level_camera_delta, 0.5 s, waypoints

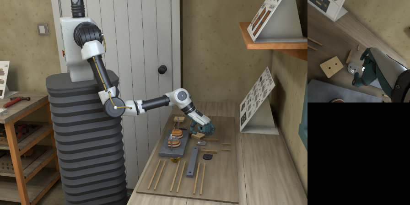R 206 635 1332, -1 100 0, 95 1 -32, 29, tips 16 16 107, 16 77 107, 6 44 74, -10 40 66, -21 39 60. Base. Camera 1486, -1 32 95, 100 4 0

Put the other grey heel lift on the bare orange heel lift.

R499543500500500499499t500500500i500500500m500500500r500500500l500500500 B500500500
